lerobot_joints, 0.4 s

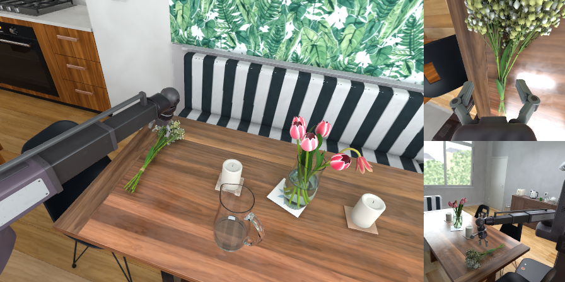R joints -59 166 166 18 -96 163, 401 713 869, -32 7 -95, 92 -21 -33, 70. Torso joints 554. Camera 641 -122 1540, -1 77 -64, 100 5 6
{"j1.pos": -59.4, "j2.pos": 166.0, "j3.pos": 166.0, "j4.pos": 18.2, "j5.pos": -95.7, "j6.pos": 162.9, "grip.pos": 99, "t1.pos": 554.1}

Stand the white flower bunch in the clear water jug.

{"j1.pos": -59.2, "j2.pos": 166.3, "j3.pos": 166.3, "j4.pos": 19.0, "j5.pos": -95.9, "j6.pos": 162.9, "grip.pos": 99, "t1.pos": 506.3}
